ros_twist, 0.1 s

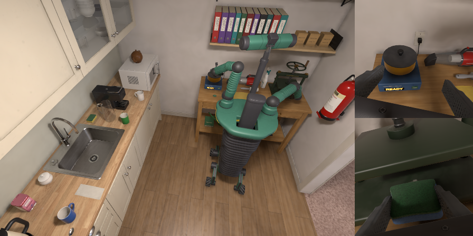R 683 -545 912, 87 5 -50, 6 -100 0, 77. L 441 326 1220, 85 -10 -52, -17 -98 -8, 110. Base. Camera -1363 320 2251, 69 17 -70, 24 -97 0

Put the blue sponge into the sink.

right_twist: {linear: {x: -0.082, y: -0.002, z: 0.074}, angular: {x: 0.00, y: 0.00, z: 0.00}}
right_gripper: {position: 0.076}
left_twist: {linear: {x: 0.000, y: 0.000, z: 0.000}, angular: {x: 0.00, y: 0.00, z: 0.00}}
left_gripper: {position: 0.110}
cmd_vel: {linear: {x: 0.000, y: 0.000}, angular: {z: 0.00}}
